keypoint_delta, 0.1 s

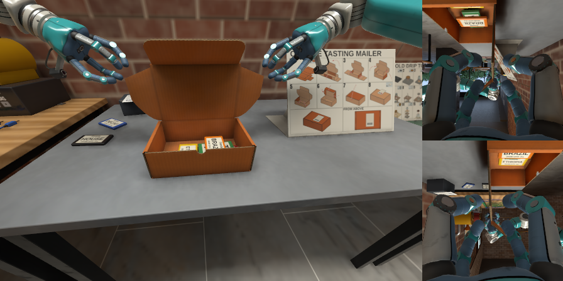R 164 46 417, -78 62 -8, -37 -55 -75, 39, tips 0 -26 123, 25 0 123, 0 26 123, -25 0 123. L -229 43 381, 79 61 7, -49 56 67, 38, tips 0 26 123, 26 0 123, 0 -26 124, -26 0 123. Base. Head 0 33. Camera 1045, 0 54 84, 100 0 0

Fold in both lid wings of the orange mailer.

R477518496499499503499499503t500500500i500500499m500500500r500500500 L520516502497503504502498498t500500500i499500499m500500500r500500500 B500500500 E499500
